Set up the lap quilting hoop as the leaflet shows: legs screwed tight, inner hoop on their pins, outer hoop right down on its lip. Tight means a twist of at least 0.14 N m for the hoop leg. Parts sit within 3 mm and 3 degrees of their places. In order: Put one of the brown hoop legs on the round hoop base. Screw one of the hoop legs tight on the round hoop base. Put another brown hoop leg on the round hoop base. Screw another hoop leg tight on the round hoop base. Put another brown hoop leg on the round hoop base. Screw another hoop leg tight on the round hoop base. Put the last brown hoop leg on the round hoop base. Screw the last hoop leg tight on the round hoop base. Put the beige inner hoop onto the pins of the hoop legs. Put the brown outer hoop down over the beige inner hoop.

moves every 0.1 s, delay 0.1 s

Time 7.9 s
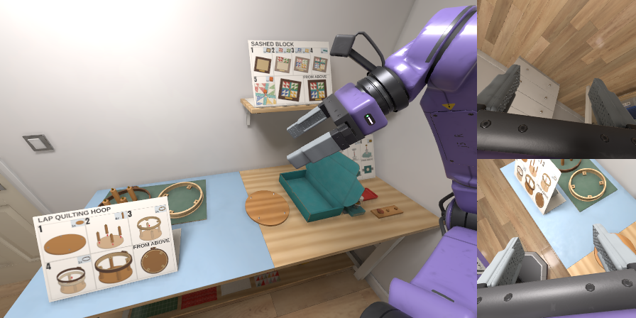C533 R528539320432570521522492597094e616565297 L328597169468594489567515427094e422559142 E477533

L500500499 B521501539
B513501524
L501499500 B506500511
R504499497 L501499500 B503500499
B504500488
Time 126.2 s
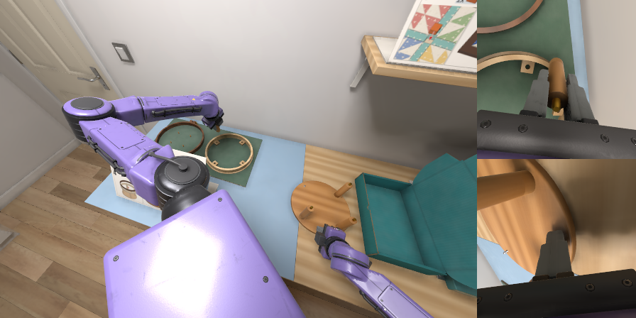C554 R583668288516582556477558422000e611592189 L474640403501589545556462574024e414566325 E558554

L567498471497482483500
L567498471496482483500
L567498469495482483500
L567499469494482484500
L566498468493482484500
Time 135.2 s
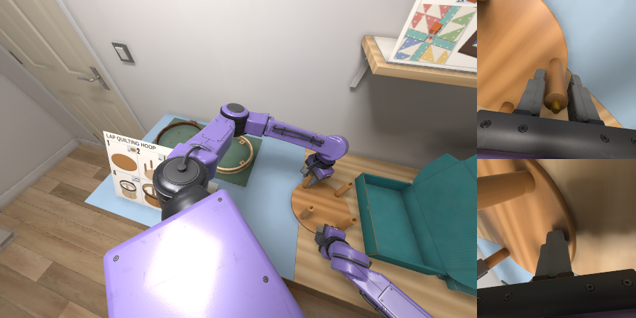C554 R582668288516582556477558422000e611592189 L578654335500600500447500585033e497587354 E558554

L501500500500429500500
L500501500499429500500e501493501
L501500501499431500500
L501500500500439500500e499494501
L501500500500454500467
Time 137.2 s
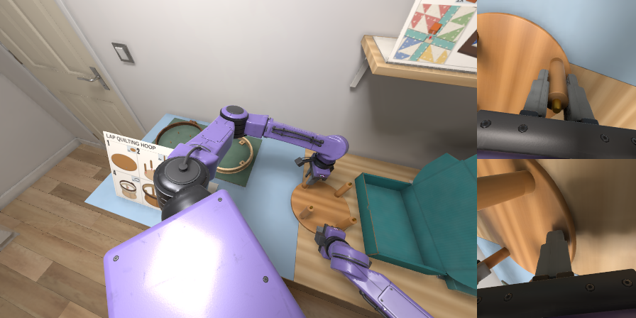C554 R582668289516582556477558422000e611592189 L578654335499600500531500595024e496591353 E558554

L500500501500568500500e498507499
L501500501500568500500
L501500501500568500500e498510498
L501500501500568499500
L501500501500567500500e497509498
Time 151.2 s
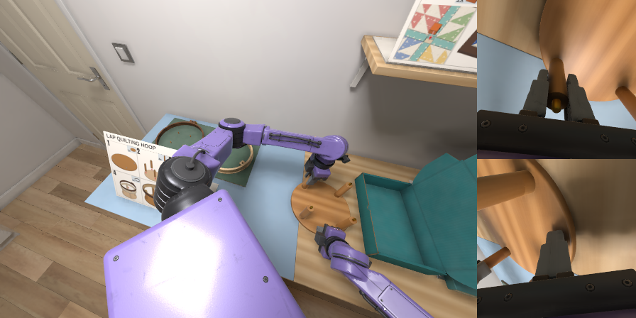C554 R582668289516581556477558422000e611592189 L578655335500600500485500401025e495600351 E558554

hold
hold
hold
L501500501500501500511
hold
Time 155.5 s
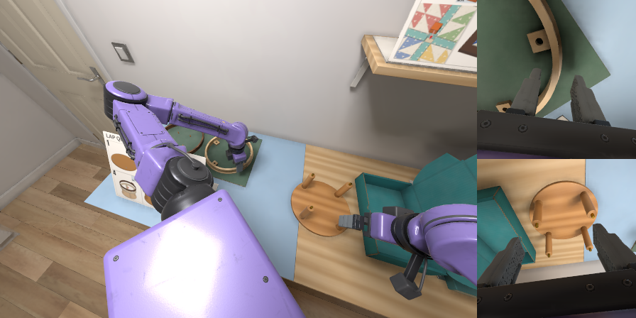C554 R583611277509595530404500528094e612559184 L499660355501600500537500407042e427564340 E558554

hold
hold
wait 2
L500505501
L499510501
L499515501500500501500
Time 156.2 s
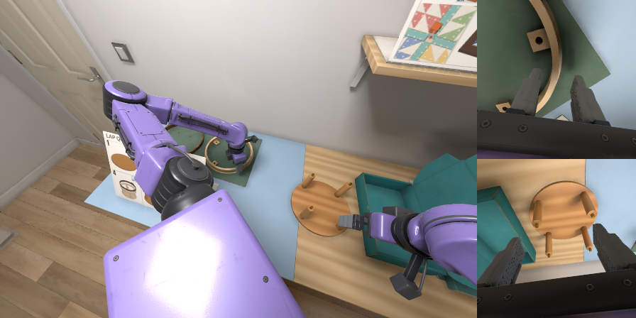C554 R583611277509595530404500528094e612559184 L499660355501600500537500407042e427564340 E558554

L499517501
L499517501
L498515501
L499510500501500500500
hold
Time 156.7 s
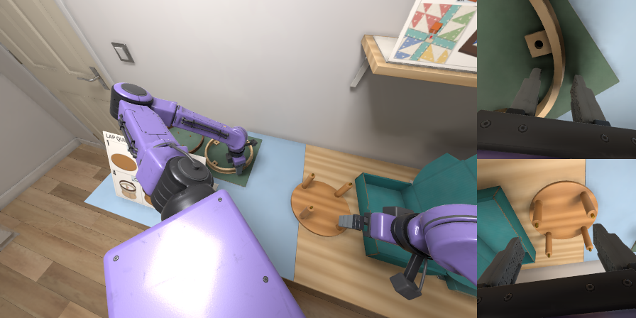C554 R583611277509595530404500528094e612559183 L499667355500600500537500407042e429567342 E558554

hold
L500500500500500500460
L500500500500500500460
L500500500500500500466
hold
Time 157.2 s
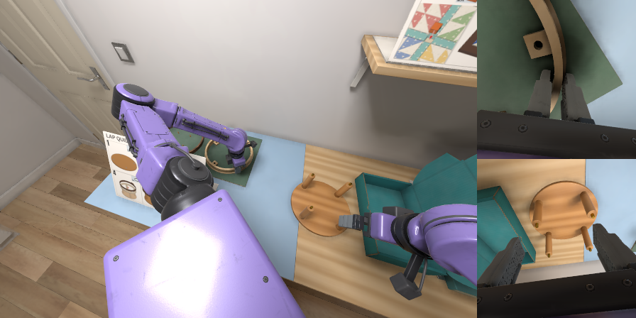C554 R583611277509595530404500528094e612559184 L498668355500600500537500407009e429567343 E558554

L500499500
L500492500
L501483500
L505468498501498501500
L511458495502497501500
L526456489502493501500
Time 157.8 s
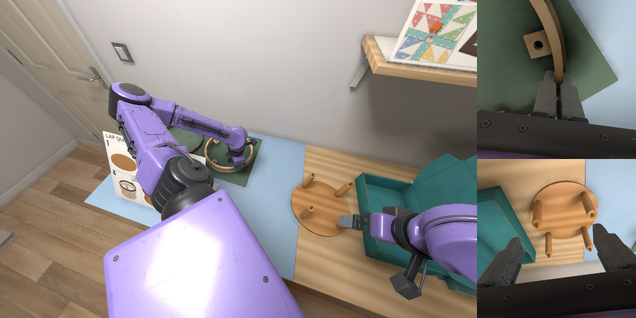C554 R583611277509595530404500528094e612559183 L499661355500600500538500408009e427565341 E558554

L541460483501489501500
L553465478500487501500
L558468477500485500500
L560470477500485500500
L561472476501484500500
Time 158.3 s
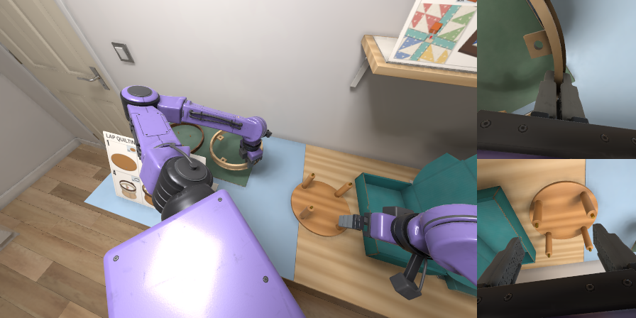C554 R583611277509595530404500528094e612559183 L517646348498600501554502416009e438574349 E558554

L562474476501484500500e562534523
L562477476501483500500e566532518
L564480476500483499500e570528512
L565483476500482499500e572521507
L565486476501482500500e575516501
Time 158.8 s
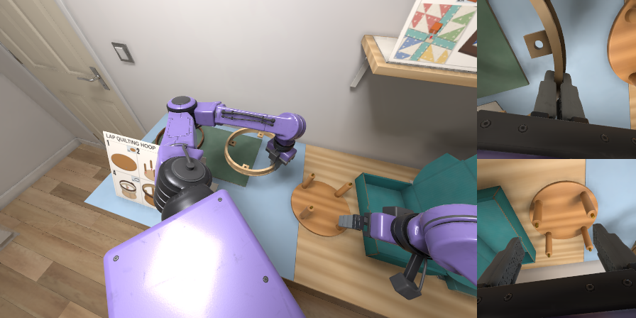C554 R583611277509595530404500528094e612559183 L541637340498600501571502429009e459585356 E558554

L565489476501481500500
L566493476501481500500
L566496477501480499500
L567499477501480499500e566499481
L566500478501479499500e564498476
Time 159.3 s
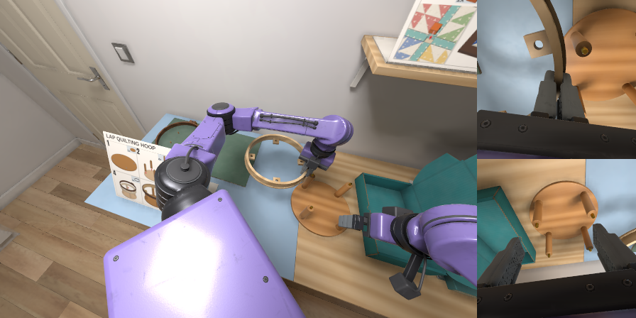C554 R583611277509595530404500528094e612559184 L568633331497600500587502451009e490589355 E558554

L566502478500479499500e564499470
L566503478500479500500e561497465
L567504478501479499500e559497459
L566505478501479499500e558494453
L562505479501479499500e553493449
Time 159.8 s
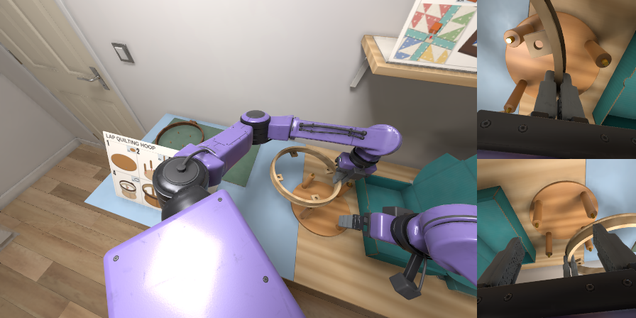C554 R583611277509595530404500528094e612559184 L596634322497600499598503479009e517588343 E558554

L555504481501481499500
L543504486501485499500
L530503491501490499500
L517502496500494499500
hold
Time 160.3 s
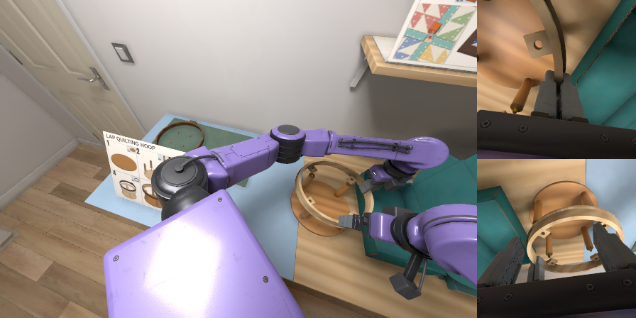C554 R582611277509595530404500528094e611559184 L617636315498600500600502504009e535584324 E558554

L502500501
hold
L499500501500500501500
hold
hold
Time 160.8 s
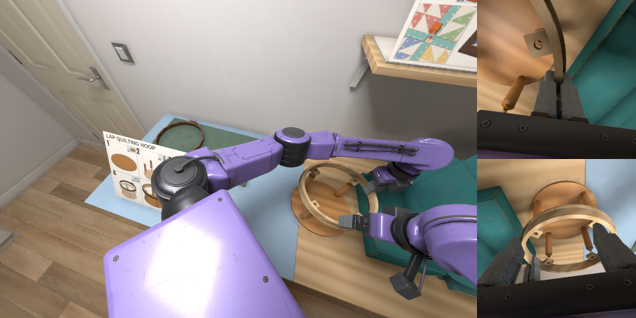C554 R583611277509595530404500528094e612559183 L619636315499600499600501506009e537584321 E558554

hold
L499504500
L499508500501500500500
L499510500
L500509501500499500500
L500508501
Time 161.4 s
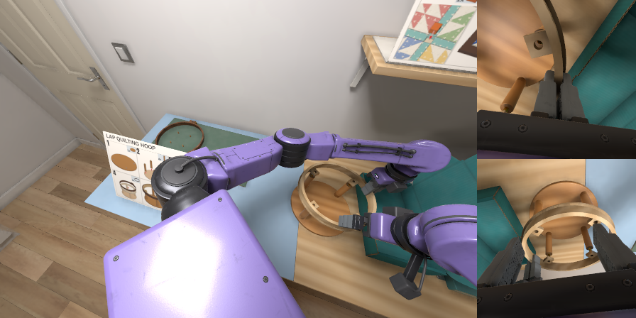C554 R583611277509595530404500528094e612559184 L619638315499600500600501506009e536585322 E558554

L499508500
L499508500
L499508500
hold
hold
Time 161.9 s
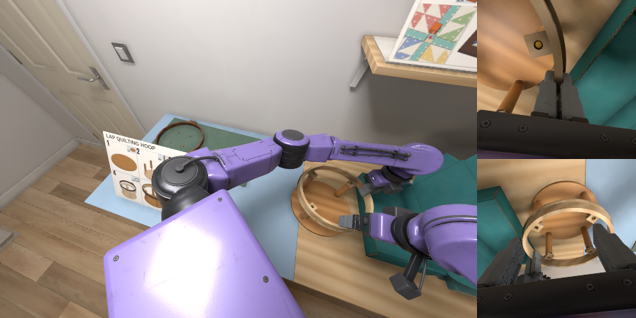C554 R583611277509595530404500528094e612559184 L619642315499600500600501507009e536586321 E558554

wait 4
L499500499
hold
hold
L499500500
hold
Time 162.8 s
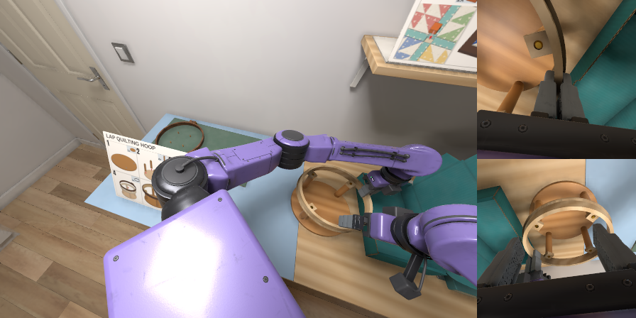C554 R583611277509595530404500528094e612559184 L619642315499600500600501507009e536586322 E558554

hold
L499500500500500500521
hold
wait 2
L500495500
L500488500e500499500
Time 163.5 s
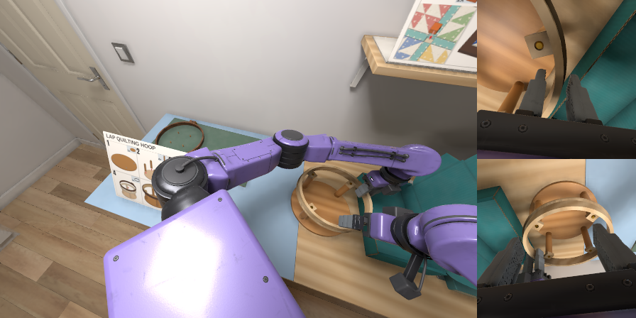C554 R583611277509595530404500528094e612559184 L619642315499600500600501507030e536586322 E558554

L498476501500500499512
L493463504501501498500
L482460512502501496500
L466468522504501492500e461496552
L451480530505501489500e443504563
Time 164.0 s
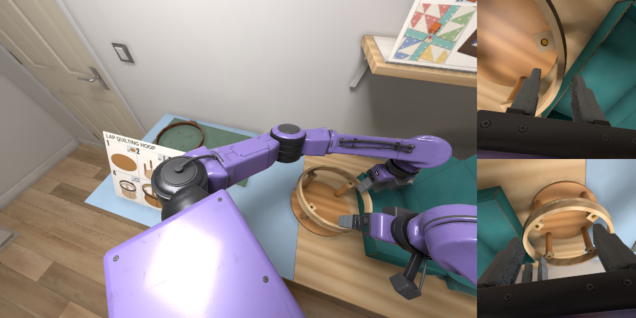C554 R582611277509595530404500528094e611559184 L616631317502600502600498506042e530583332 E558554

L442489535506501488500e431509562
L438493536506502488500e426509554
L438494535506502489500e425507544
L438495535506501491500e426503535
L438496535507501493500e426500527
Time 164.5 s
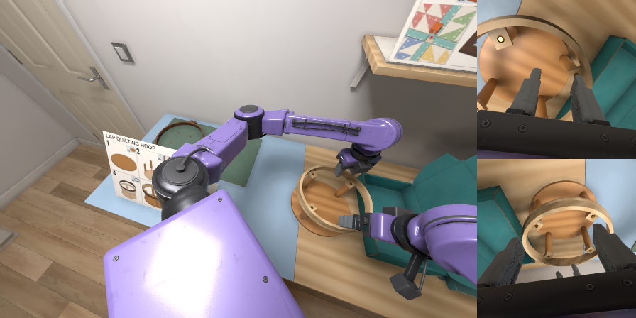C554 R583611277509595530404500528094e612559183 L593626330520597510598479503042e500586352 E558554

L437496536507501495500e427495520
L436497537507501497500e425492514
L436497537507500498500e427490507
L436498537508500500500e426487502
L436498536508500501500e429485495
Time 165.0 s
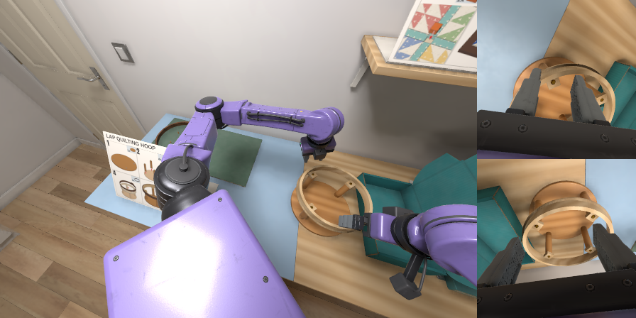C554 R583611277509595530404500528094e612560183 L569624344527594519596472500042e475584358 E558554

L436499536507500502500
L435499536506500503500
L435500537506500504500
L435501536505500505500
L435502535504500506500
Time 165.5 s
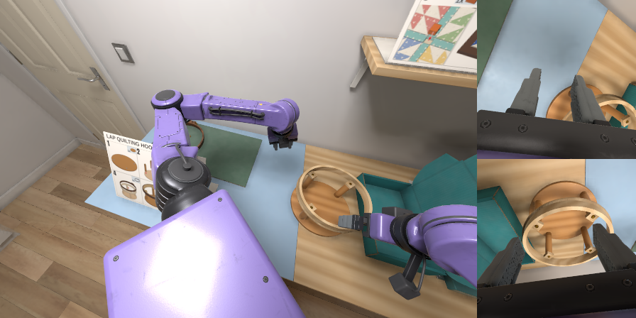C554 R583611277509595530404500528094e612560183 L540624360525592529597475497042e440574350 E558554

L435502535503500507500
L435503535502500508500
L435504535500500508500
L435505534499500508500
L435507534498500508500
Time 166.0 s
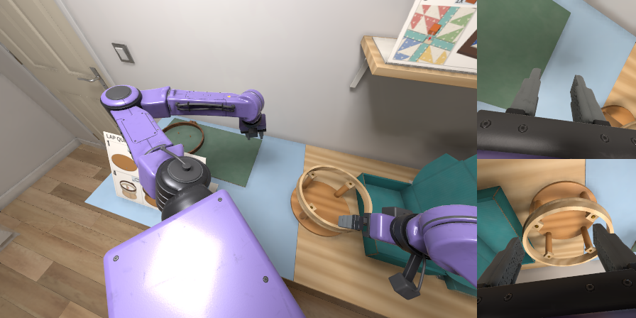C554 R583611277509595530404500528094e612560184 L513625374516593532599485496042e422565336 E558554

L435509534497500508500
L436513533496500508500
L437517532494500508500
L438521531493500507500
L439524530491500505500
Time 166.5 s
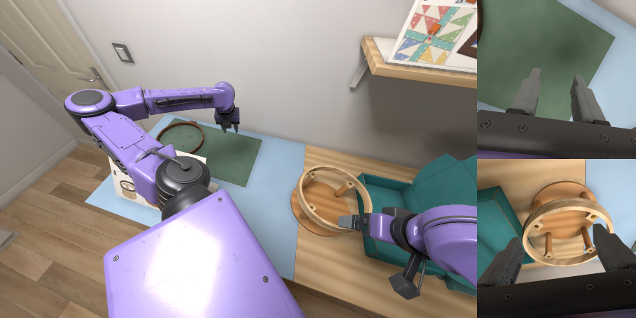C554 R583611277509595530404500528094e612560184 L489630386507596527600494496042e415563327 E558554

L440527529490501504500
L442530528489501503500
L443533527488501503500
L445535527488501503500
L451539524489501502500
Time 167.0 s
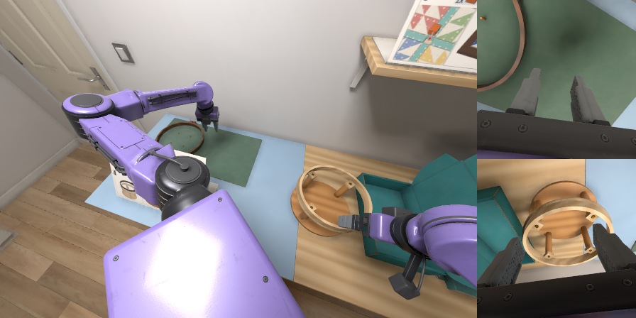C554 R583611277509595530404500528094e612560184 L462643399501599510600499495042e415565328 E558554

L463544518492501502500
L476543512495500501500
L487536506
L495524502
L499513500
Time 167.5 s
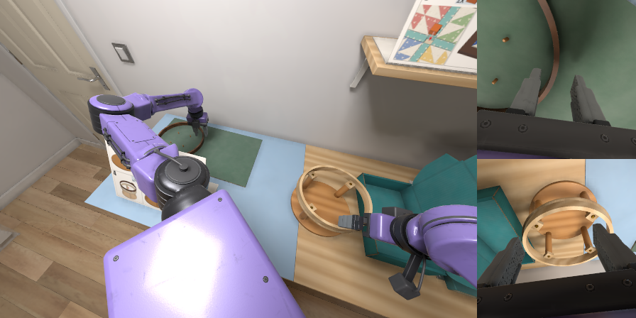C554 R583611277509595530404500528094e612560183 L449659405500600500600500495042e420570334 E558554

hold
hold
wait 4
L501499500
hold
hold
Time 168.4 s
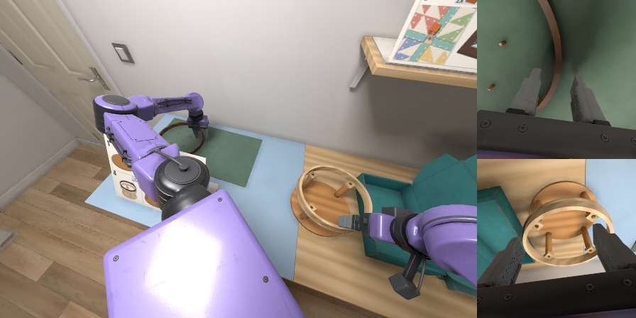C554 R583611277509595530404500528094e612560184 L449661405500600501600500495042e420570335 E558554

hold
L500505500
L500511499499501500500
L499514500
L500514500
L500510500
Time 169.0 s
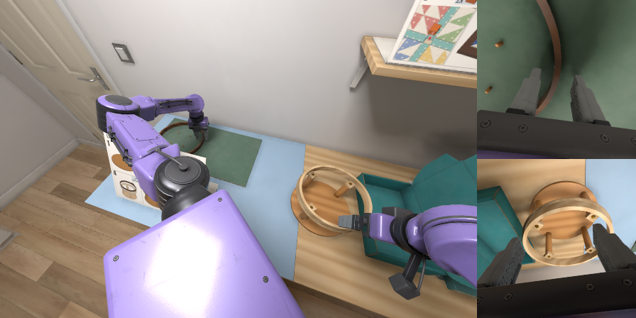C554 R583611277509595530404500528094e612560184 L449665405500600500600500494042e421571336 E558554

hold
hold
L499500499500500500460
L499500500500500500460
L500500500500500500469
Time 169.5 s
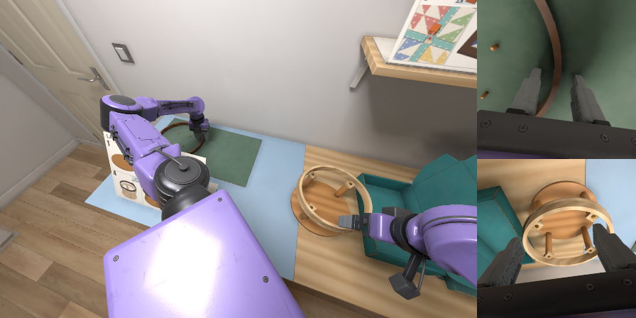C554 R583611277509595530404500528094e612560184 L449666405500600500600500494031e422571337 E558554

hold
L500499500
L500492500500500501500
L501483499
L506470497500500502500
L513461493500500503500
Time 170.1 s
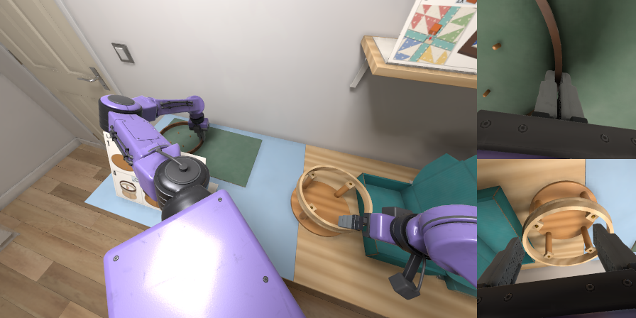C554 R583611277509595530404500528094e612560183 L449663405499600500600501494008e421570335 E558554

L528462484e495488493
L542468476
L552475470
L557479468
L558480467500500500500
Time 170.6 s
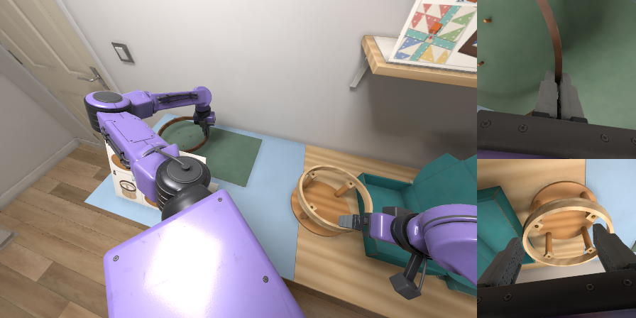C554 R583611277509595530404500528094e612559184 L461650399497600500600503495008e419566333 E558554

L559481466
L559481466
L559481466
L559482466
L559483466
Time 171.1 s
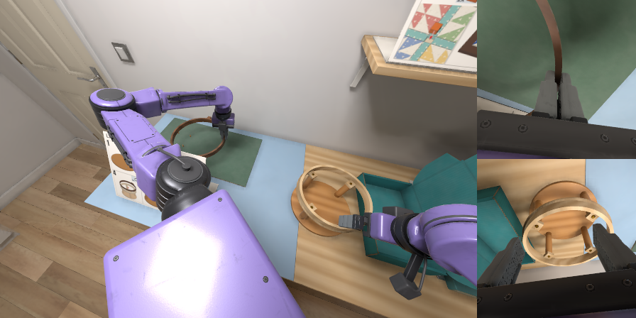C554 R583611277509595530404500528094e612559184 L485642385497600500600503495008e422567336 E558554

L559484466
L559484466
L559485466
L559486466
L559487466500500500500
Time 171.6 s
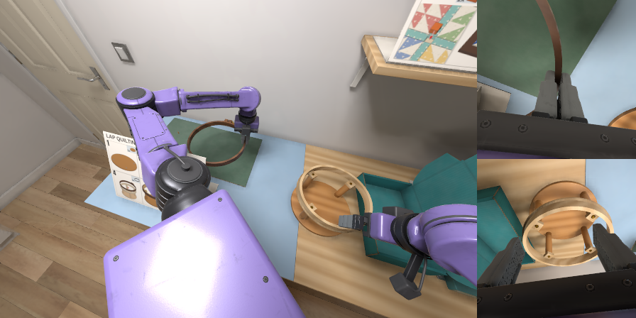C554 R583611277509595530404500528094e612559184 L513635371497600500600503495008e436573348 E558554

L559488466
L560489466
L560490466e557520517
L560490465500500500500e560516514
L559491465e563516509
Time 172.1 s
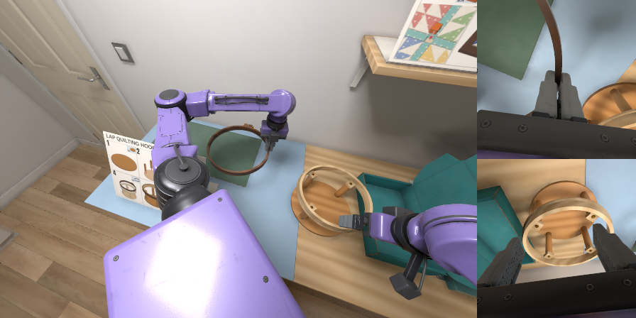C554 R583611277509595530404500528094e612559183 L535631359497600500600503495008e453578355 E558554

L560492465
L560493465
L560495465
L560496466
L560498466e564502486
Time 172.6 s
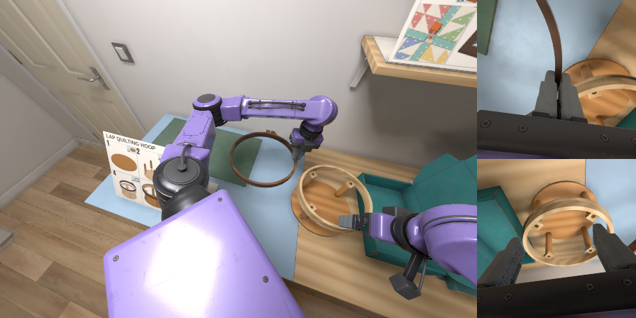C554 R583611277509595530404500528094e612559183 L560628345496600500600503495008e480583358 E558554

L560500466e562504481
L560501465500499499500e562503476
L560502465e560503471
L560502465e559500466
L560503466e556500461
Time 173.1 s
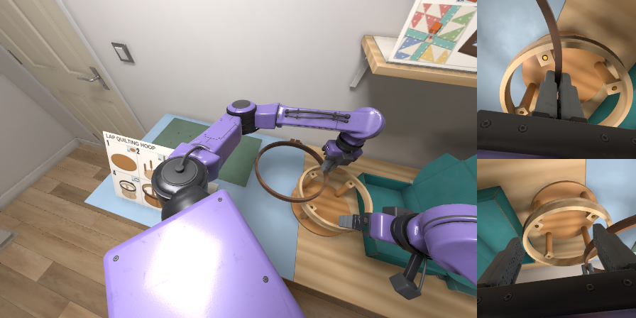C554 R583611277509595530404500528094e612559184 L588628330497600499600503496008e511584347 E558554

L560504466e557499454
L559504467e553497449
L556504469e549496444
L550504472
L538504478
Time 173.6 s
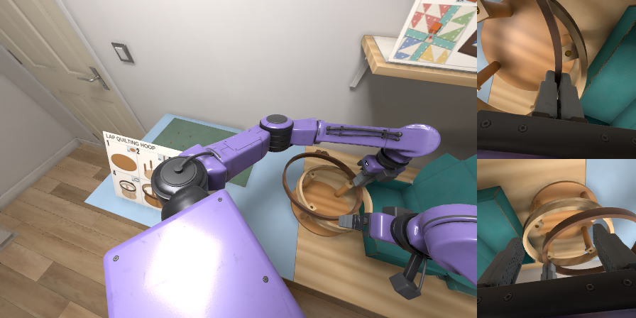C554 R582611277509595530404500528094e611559184 L612630316496600499600504496008e533582327 E558554

L527502484
L515501492
L507500498501500500500
hold
hold
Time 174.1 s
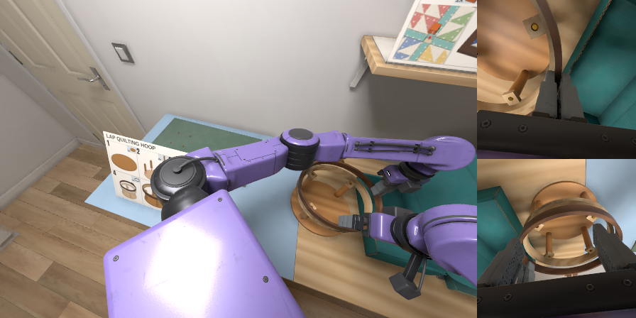C554 R582611277509595530404500528094e612559184 L622631311497600500600503496008e539580317 E558554

hold
hold
L499503502501499501500
L498507503502499502500
L498509502
L499510501
